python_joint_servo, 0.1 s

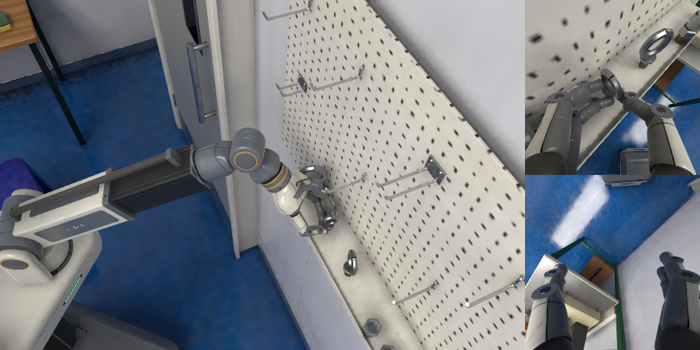R joints 0 113 265 0 -113 -90, 684 -170 1219, 0 0 -100, 0 100 0, 126, tips 0 -75 146, 12 74 147, -12 74 147. L joints 24 118 175 19 -77 66, 705 376 1304, 71 -3 -71, -5 -100 0, 6, tips 0 11 143, 12 -19 147, -12 -4 142. Torso joints 691. Camera 751 -116 2254, -19 50 -85, 93 36 0
right.servo_j([0.000, 1.967, 0.265, 0.000, -1.968, -1.571])
right.gripper.move(0.126)
right.move_thumb(0.000, -0.075, 0.146)
right.move_index(0.012, 0.074, 0.147)
right.move_middle(-0.012, 0.074, 0.147)
left.servo_j([0.418, 2.057, 0.175, 0.330, -1.339, 1.150])
left.gripper.move(0.006)
left.move_thumb(0.000, 0.011, 0.143)
left.move_index(0.012, -0.019, 0.147)
left.move_middle(-0.012, -0.004, 0.142)
torso.move(0.691)

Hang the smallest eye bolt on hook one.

left.servo_j([0.423, 2.117, 0.153, 0.273, -1.405, 1.200])
left.gripper.move(0.000)
left.move_thumb(0.000, -0.004, 0.136)
left.move_index(0.012, 0.005, 0.137)
left.move_middle(-0.012, -0.003, 0.142)
